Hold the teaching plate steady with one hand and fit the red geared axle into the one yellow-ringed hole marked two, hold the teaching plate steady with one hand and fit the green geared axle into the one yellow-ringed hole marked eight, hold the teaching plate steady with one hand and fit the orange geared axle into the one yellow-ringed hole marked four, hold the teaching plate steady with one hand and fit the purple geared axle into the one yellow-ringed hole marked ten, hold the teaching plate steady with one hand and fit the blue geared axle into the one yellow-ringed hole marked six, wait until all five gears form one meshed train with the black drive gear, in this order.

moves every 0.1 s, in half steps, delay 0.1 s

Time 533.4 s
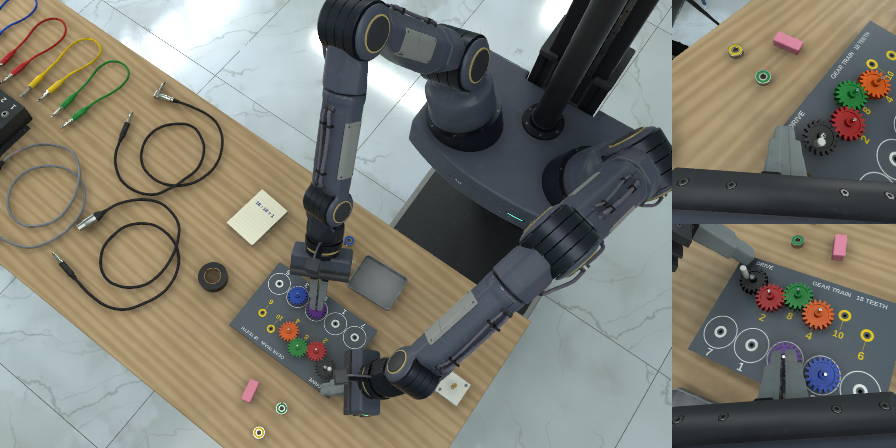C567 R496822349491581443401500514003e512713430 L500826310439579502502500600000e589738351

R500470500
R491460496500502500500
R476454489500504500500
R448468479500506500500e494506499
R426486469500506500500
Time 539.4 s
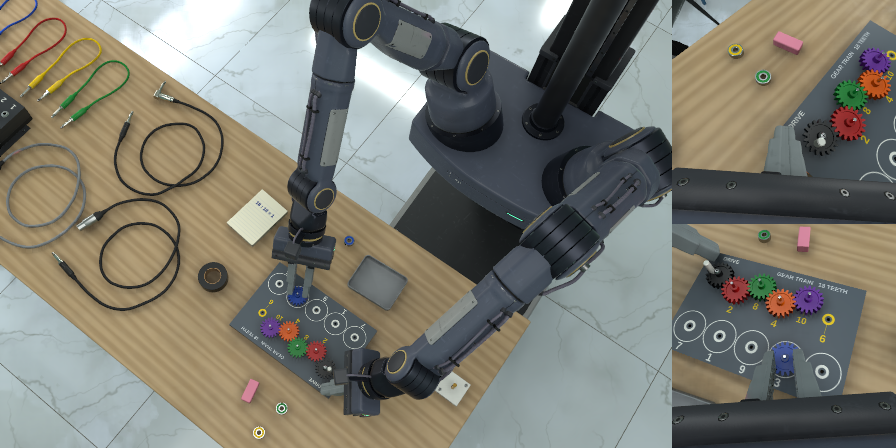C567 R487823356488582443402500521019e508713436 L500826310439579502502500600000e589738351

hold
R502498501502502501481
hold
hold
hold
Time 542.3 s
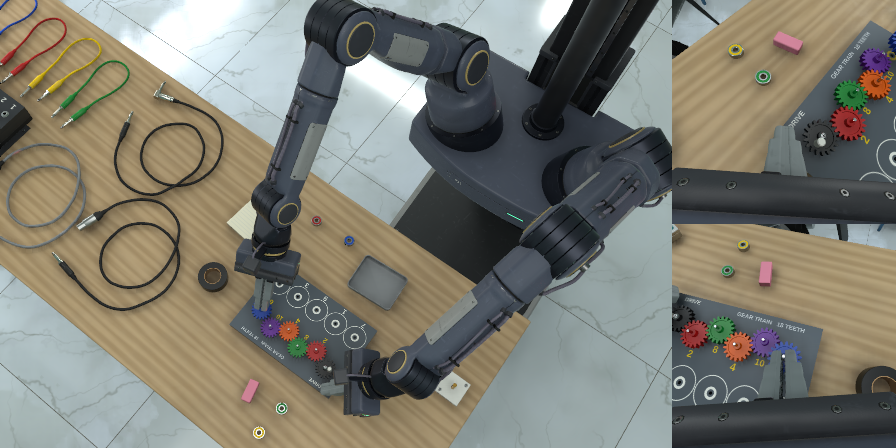C567 R470818348485582444404500526003e506717432 L500826310439579502502500600000e589738351

R502504501500504500500
R502506501
R502508501
R501508503
R501504503499496502500
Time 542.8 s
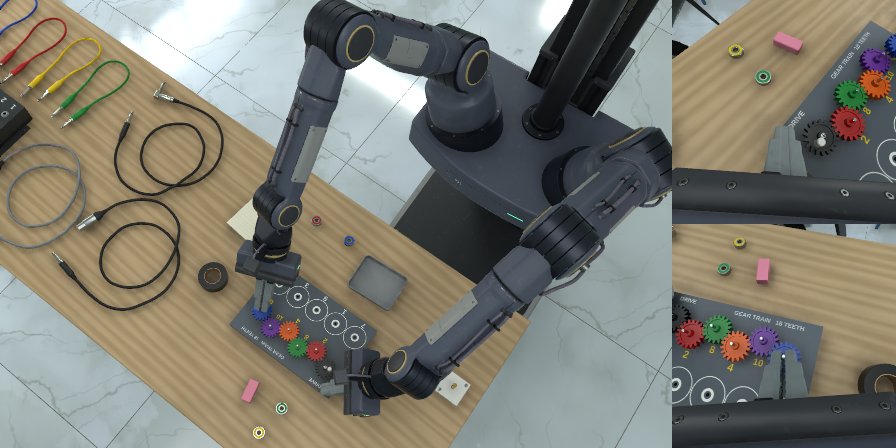C567 R470820348484582444404500528003e506718431 L500826310439579502502500600000e589738351

R501500503500494500500
R502500501500492500500
R502500501500492500500
R502500501500492500500
R502502501500494500500
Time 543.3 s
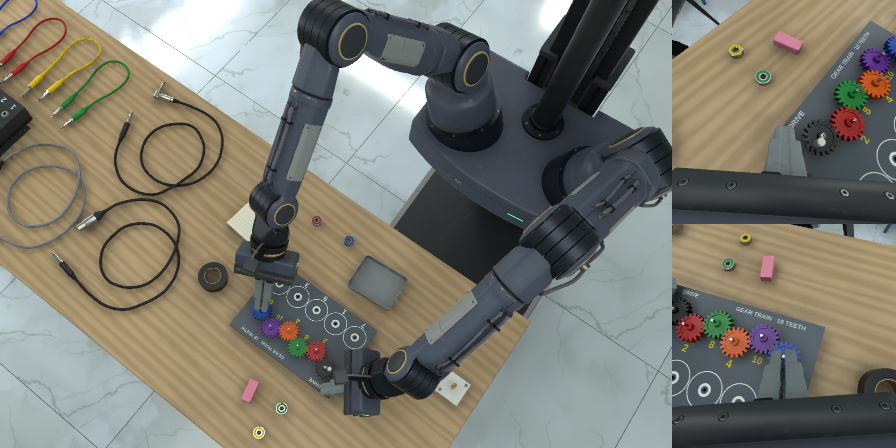C567 R470821348487581443402500522003e504719432 L500826310439579502502500600000e589738351

R502504501
R503506499
R503506499
hold
hold
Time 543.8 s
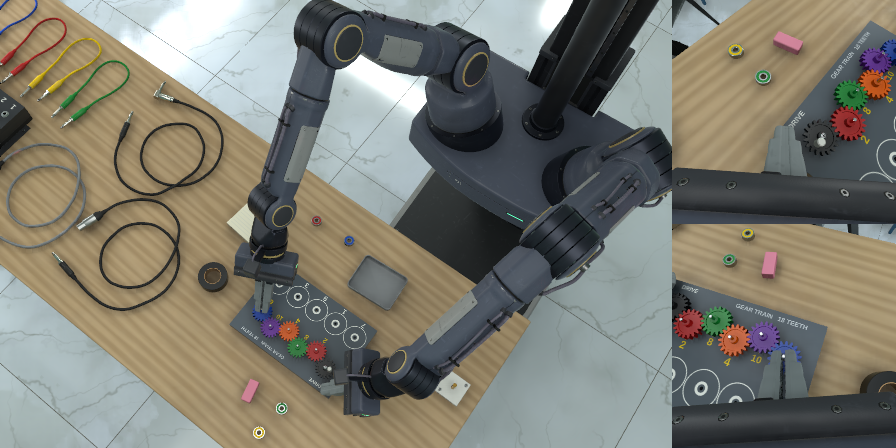C567 R470823348488581443402500520003e502721433 L500826310439579502502500600000e589738351

R502500501500500500516
hold
hold
hold
hold
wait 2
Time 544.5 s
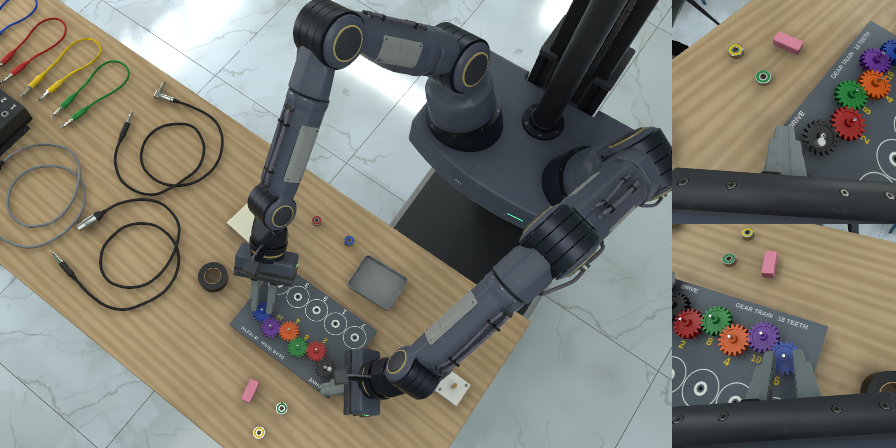C567 R470823348488581443402500520019e502721433 L500826310439579502502500600000e589738351

hold
R502488501 L504498500
R502478501 L506488501
R506464501 L513470501
R510448502500500500540 L519452502500500500540
R523438504500500500540 L528444502500500500540
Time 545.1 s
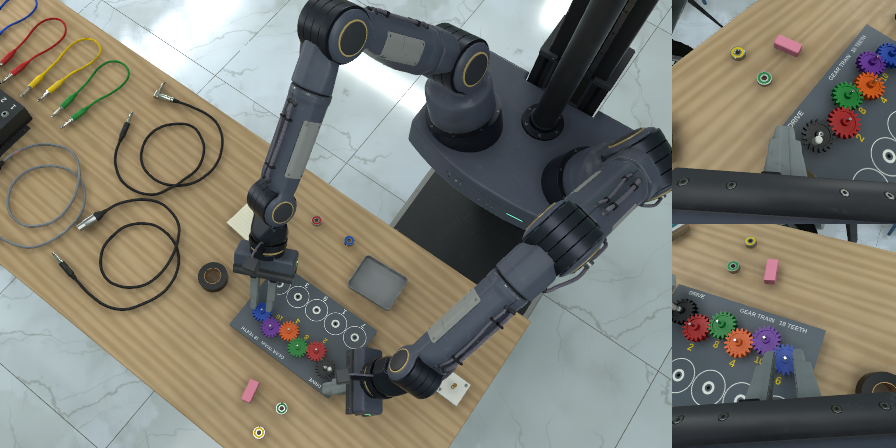C567 R470818348488581443402500520019e504719434 L502822310440580502502500600000e590735352

R535438505502500501540 L535444500500500500540
R550438505502500501540e543458517 L547442499500500500540
R558440507500500500540e543458522 L553442500500500500540
R554448507500500500540 L548450500500500500540
R546456505500500500540 L542460499500500500540
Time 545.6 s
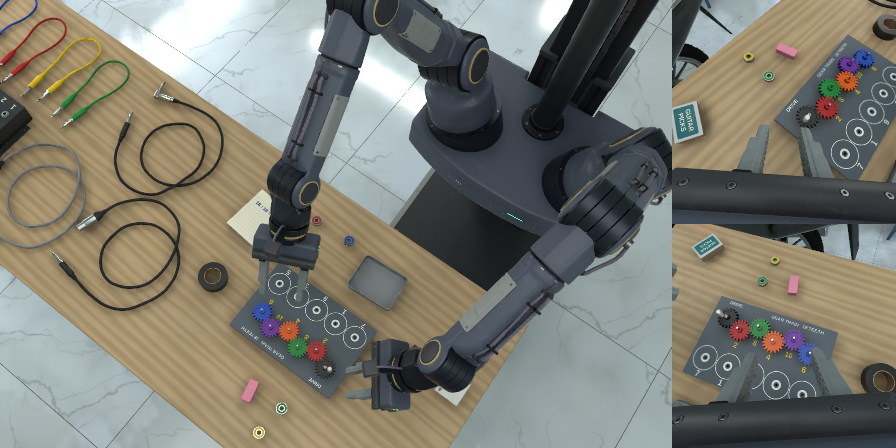C567 R482801349488582443402500520059e515707439 L513806310439580501502500600039e599722354

R531472503500500500540 L529474500500500500540
R518484504500500500534 L517484501500500500540
R508490501 L508492501500500500535
hold
hold
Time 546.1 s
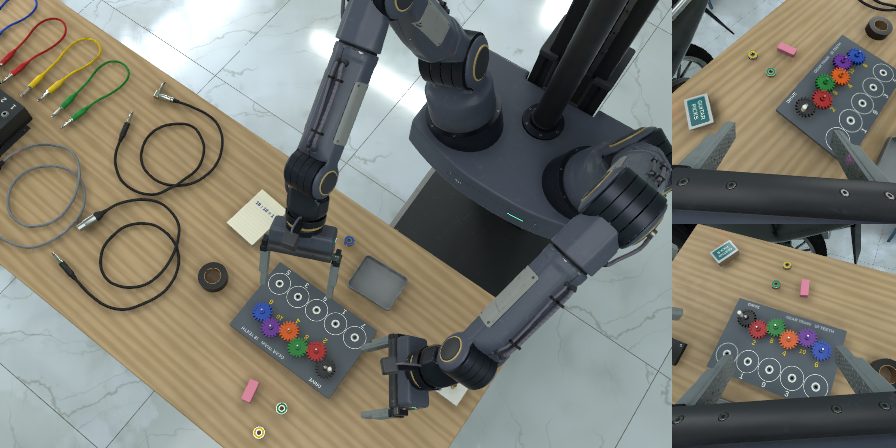C567 R488796350488582443402500520110e522702441 L518801310439580501502500600110e604716356

hold
hold
hold
hold
hold
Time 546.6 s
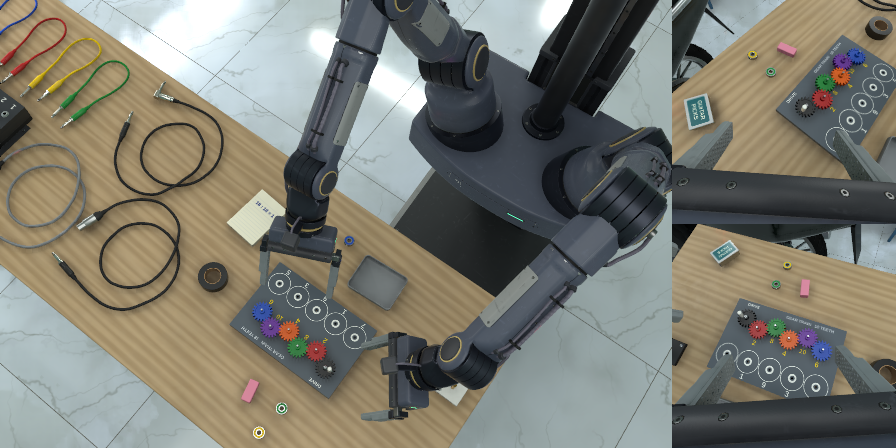C567 R487796350488582443402500520110e522702441 L518801310439580501502500600110e604716356

hold
hold
hold
hold
hold
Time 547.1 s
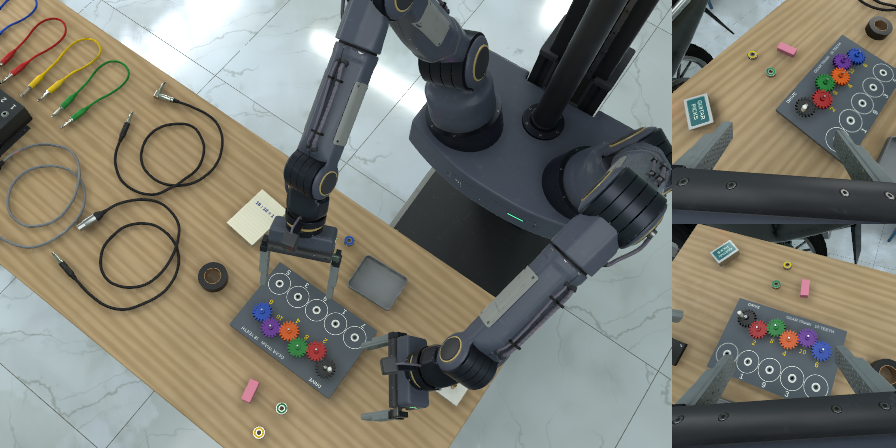C567 R487796350488582443402500520110e521702441 L518802310439580501502500600110e604716356

hold
hold
hold
hold
hold
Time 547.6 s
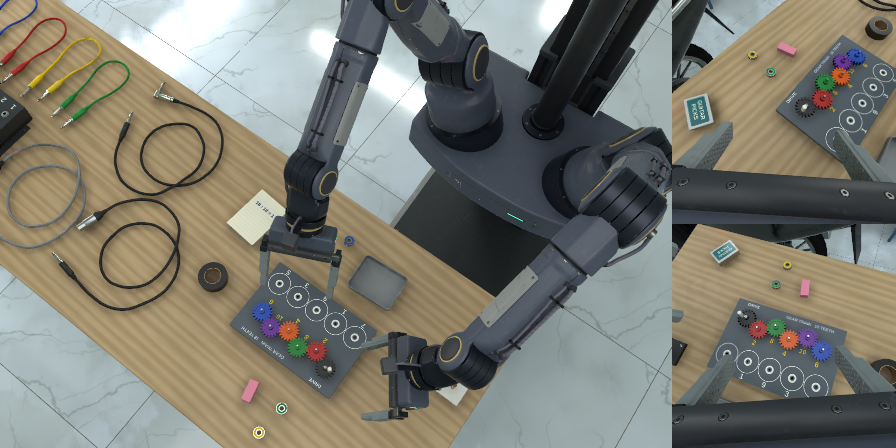C567 R487796350488582443402500520110e521702441 L518802310439580501502500600110e604716356

done
